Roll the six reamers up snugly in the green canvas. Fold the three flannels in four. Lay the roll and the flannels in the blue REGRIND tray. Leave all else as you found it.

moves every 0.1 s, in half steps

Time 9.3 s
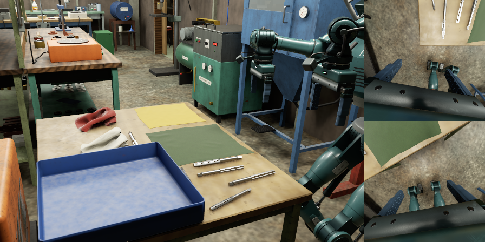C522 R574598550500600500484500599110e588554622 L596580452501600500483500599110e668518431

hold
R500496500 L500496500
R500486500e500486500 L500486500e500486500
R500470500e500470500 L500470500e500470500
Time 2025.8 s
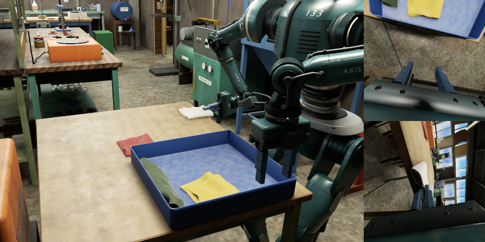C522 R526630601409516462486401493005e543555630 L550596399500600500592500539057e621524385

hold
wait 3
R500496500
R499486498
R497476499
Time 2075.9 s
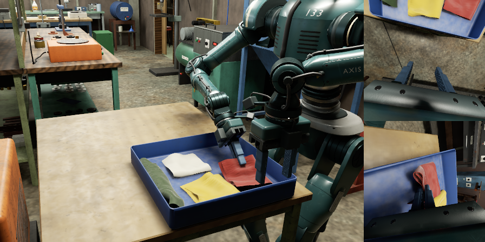C522 R546625466529567432526426438005e517579577 L550596399500600500592500539057e621524385

hold
hold
R501502502
R499504503497500499500
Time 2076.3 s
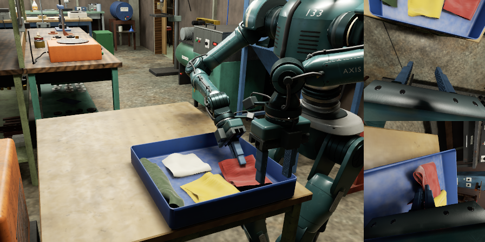C522 R546625466529567432526426438005e517579577 L550596399500600500592500539057e621524385

R498506505
R496508506497498499500
R497510508497498499500
R496510509497500499500
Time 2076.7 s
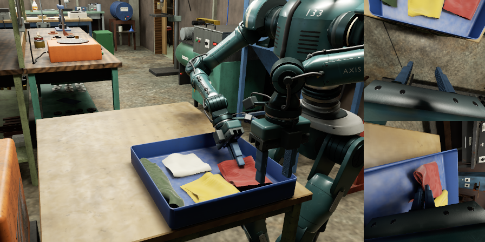C522 R545627468530565430526424440005e518579578 L550596399500600500592500539057e621524385

R498508510497500499500
R498506510
R497504508
R498502505
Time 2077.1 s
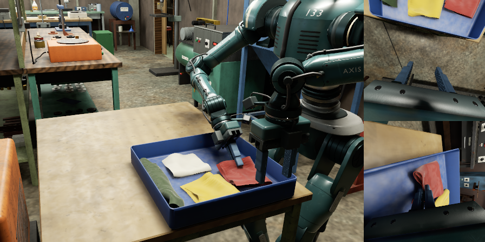C522 R544628469530564430526423441005e518579581 L550596399500600500592500539057e621524385

hold
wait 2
R498500501
R499500503
R498500505499500498500
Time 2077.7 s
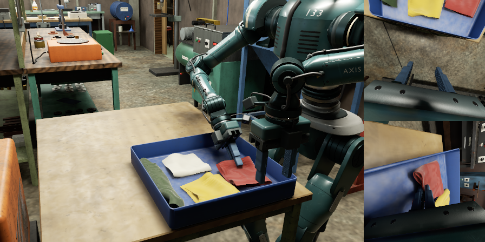C522 R544628470530564430526423441005e518578581 L550596399500600500592500539057e621524385

R497500508
R495500512497500499500
R496500513
R495502516497502499500
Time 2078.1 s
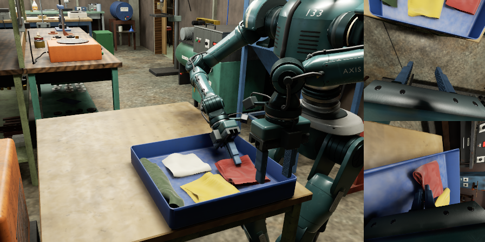C522 R543628472531563429525422442005e518577584 L550596399500600500592500539057e621524385

R496502515
R496500513497500499500
R496500511
R497500508
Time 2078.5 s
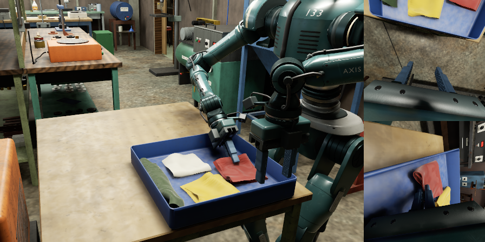C522 R543628475531562428524421443005e518576587 L550596399500600500592500539057e621524385

R499500503499500498500
hold
R500500500
hold
hold
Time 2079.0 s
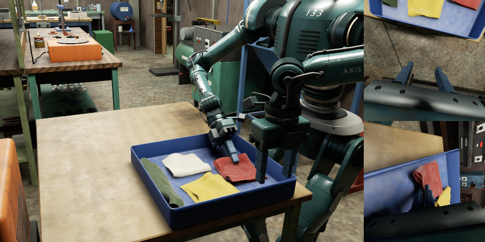C522 R542628476531561427524421443005e518576587 L550596399500600500592500539057e621524385

R500500500500500500515
R500500500501500502500
R500498500504500503500
R499500503505500502500
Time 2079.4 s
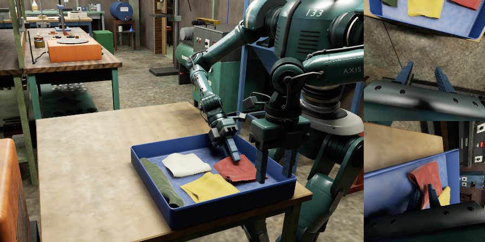C522 R543628475530562428524422443019e518576587 L550596399500600500592500539057e621524385

R500498504505500502500
R499498503505500502500
R498498505506500504500
R497498508506500504500
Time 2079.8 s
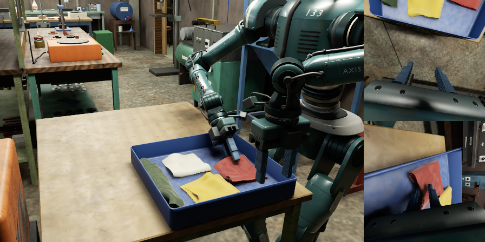C522 R542628476529566431526425440020e518576587 L550596399500600500592500539057e621524385

R496498513506500504500
R496500515505500502500
R495500516506500504500
R495500516511500504500
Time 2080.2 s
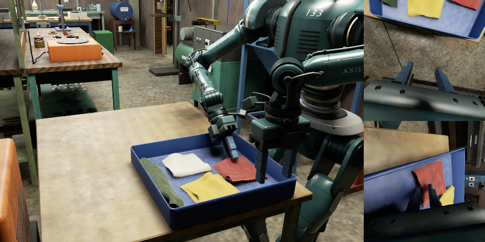C522 R541628479528569434527428436020e517574588 L550596399500600500592500539057e621524385

R496500513517500507500
R494500514523500511500
R496498515528500511500
R496494513528500511500
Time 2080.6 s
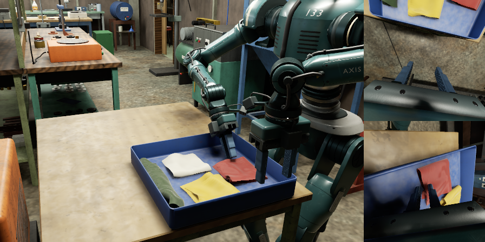C522 R540627483523581445531441426020e515573585 L550596399500600500592500539057e621524385

R493484513526500512500
R494474510523500511500
R496468509520500508500
R496464509517500507500
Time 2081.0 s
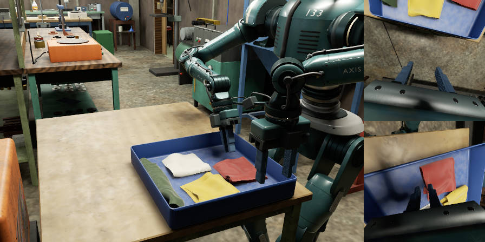C522 R539623485516590460535457417020e511570579 L550596399500600500592500539057e621524385

R495462507517500507500
R496464504516500505500
R497474504512498505500
R497484504508498503500
